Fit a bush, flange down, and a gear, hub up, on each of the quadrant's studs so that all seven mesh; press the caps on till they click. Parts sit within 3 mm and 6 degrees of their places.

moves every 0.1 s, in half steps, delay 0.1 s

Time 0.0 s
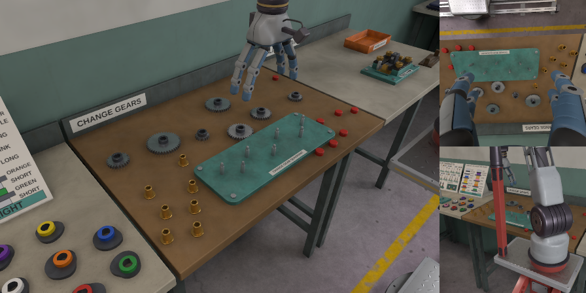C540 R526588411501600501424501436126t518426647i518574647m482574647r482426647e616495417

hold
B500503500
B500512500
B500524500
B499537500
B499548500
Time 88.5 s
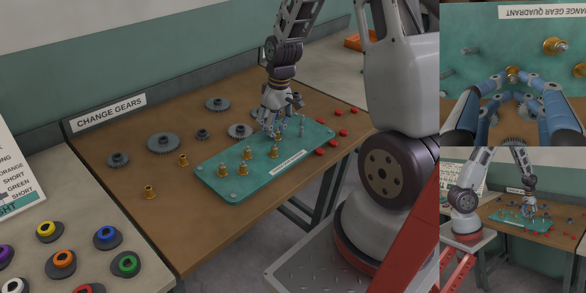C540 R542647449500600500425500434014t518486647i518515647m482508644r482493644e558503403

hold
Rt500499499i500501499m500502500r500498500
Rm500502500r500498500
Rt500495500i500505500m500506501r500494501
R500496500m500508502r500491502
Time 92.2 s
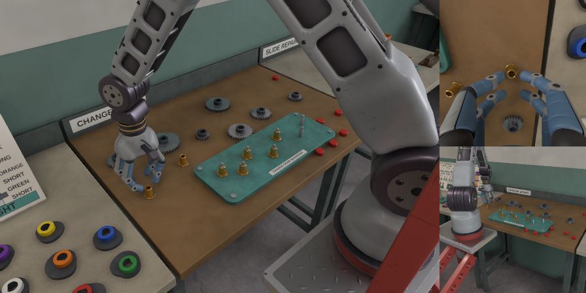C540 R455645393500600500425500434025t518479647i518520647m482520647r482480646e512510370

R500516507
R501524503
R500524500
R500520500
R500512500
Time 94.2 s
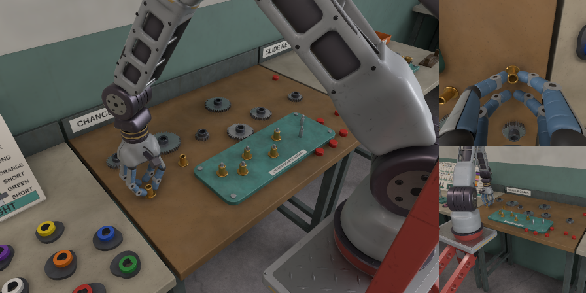C540 R456649394500600500425500434013t518486647i518515647m482507645r482491644e509513371

R563456535
R583462544
R593470548
R596476551
R598480552
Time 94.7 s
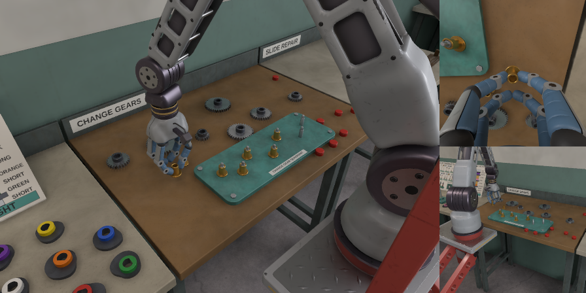C540 R474640404500600500425500434013t518486647i518515647m482506644r482492644e523503374

R597484553
R597486553
R598490552
R598492552
R598492552
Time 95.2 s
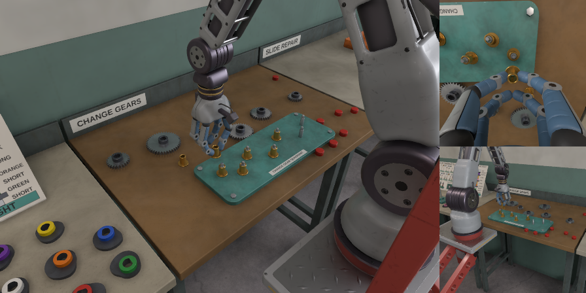C540 R499636417500600499425499434013t518486647i518515647m482506644r482492644e538497379

R598492552503500499500
R600494553
R600496553
R598498554
R598496552
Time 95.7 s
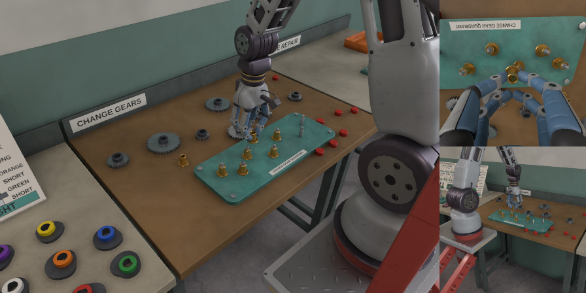C540 R525635431499600500425499434013t518486647i518515647m482506644r482492644e552494384

R598498552
R598500552
R595502552
R590502549
R576504542
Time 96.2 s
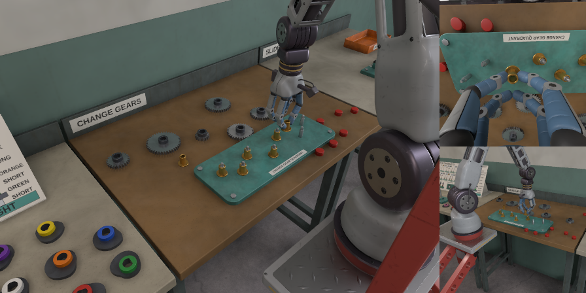C540 R549634444499600500425499434013t518486647i518515647m482506644r482492644e563494390

R559506530
R537506520
R521508512
R508508506
hold
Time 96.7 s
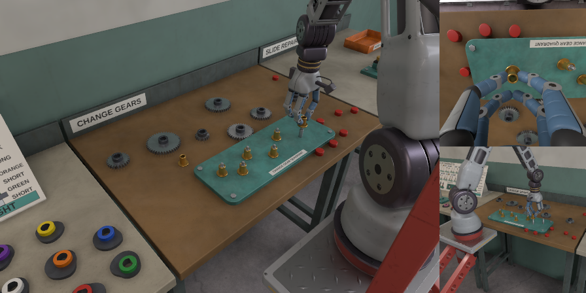C540 R561636450499600500425499434013t518486647i518515647m482506644r482492644e569496395

hold
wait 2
R500504500
R499506502
R499512502
R500514500
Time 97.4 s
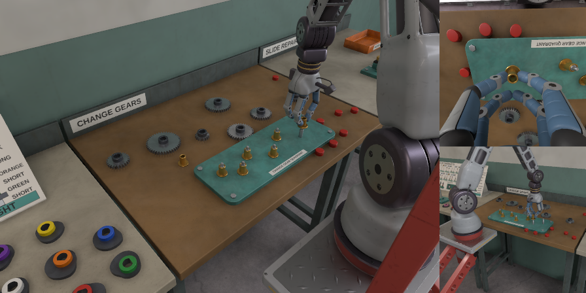C540 R561637450500600500425500434013t518486647i518515647m482506644r482492644e569497396

R500514500
R500514500
R500518500
R500524500
R500526500
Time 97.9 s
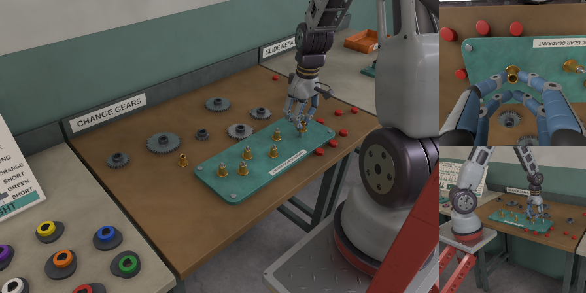C540 R561641450500600500425500434013t518486647i518515647m482506644r482492644e569499399

R500526500
R501520498
R500514500
hold
hold
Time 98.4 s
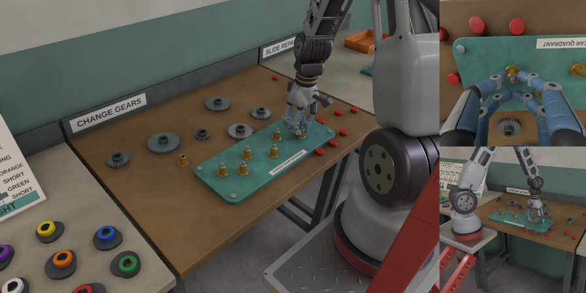C540 R561647450500600500425500434013t518486647i518515647m482506644r482492644e568502403

R500500500
hold
Rt500506498i500492498
R500498500t500502499i500497499m500499500
Rt500499500i500501500m500501500r500499500
R500498500
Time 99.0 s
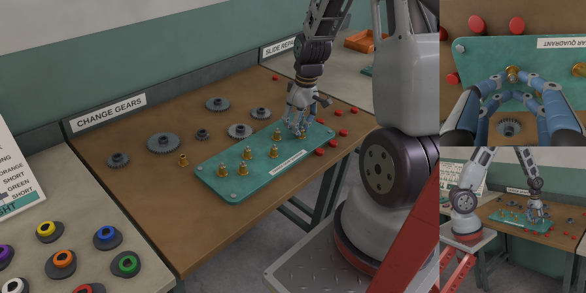C540 R561647450500600500425500434014t518485647i518516647m482507644r482492644e568502404

Rt500499500i500501500m500501500r500498500
Rt500499500m500502500
Rt500497499i500503499m500504500r500497500
Rt500495499i500505499m500509501r500493501
R500496500t500496500i500504500m500510502r500492502
R500482500i500502500m500508502r500493502
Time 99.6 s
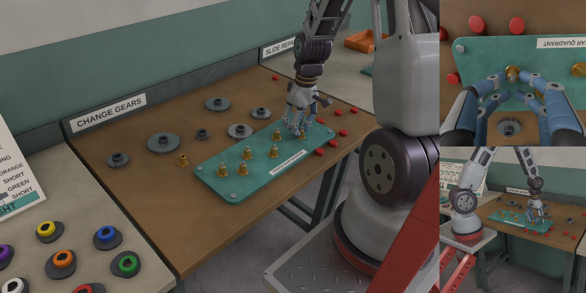C540 R561647450500600500425500434022t518481647i518519647m482511644r482488644e568502404

R498466499m500505501r500495501
R497460498r500497501
R491466496
R466474489
R437482482
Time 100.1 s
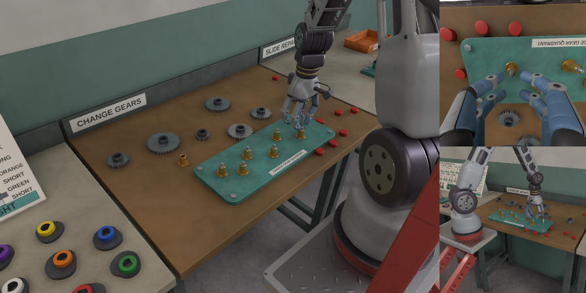C540 R560640450500600500425500434026t518479647i518521647m482520646r482480647e569498398

R411488474
R398490469
R388494465
R387496464
R387500464
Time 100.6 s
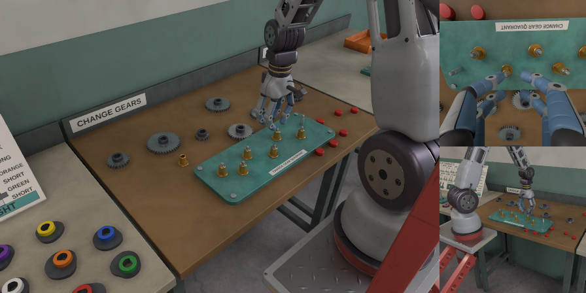C540 R538636443500600500425500434026t518479647i518521647m482520646r482480647e558496392

R388500465
R388502465
R387504464
R385506466
R388508465
